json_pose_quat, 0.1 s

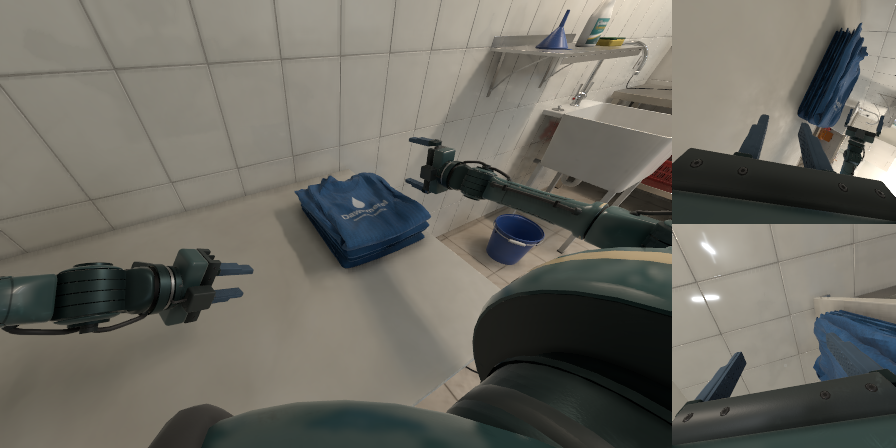R 576 -541 987, 99 0 -16, -16 1 -99, 110. L 442 -10 914, 26 -72 -64, 21 -61 77, 41. Base. Head -28 40. Camera 104 -40 1297, 68 -36 -64, -47 -88 0
{"right": {"position": [0.576, -0.541, 0.987], "rotation": [0.461, -0.536, 0.540, -0.457], "gripper": 0.110}, "left": {"position": [0.442, -0.010, 0.914], "rotation": [0.417, 0.893, 0.153, 0.072], "gripper": 0.041}, "base": [0.000, 0.000, 0.000], "head": [-0.489, 0.698]}

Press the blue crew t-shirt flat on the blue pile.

{"right": {"position": [0.580, -0.542, 0.984], "rotation": [0.463, -0.535, 0.539, -0.458]}, "left": {"rotation": [0.417, 0.893, 0.154, 0.072]}}
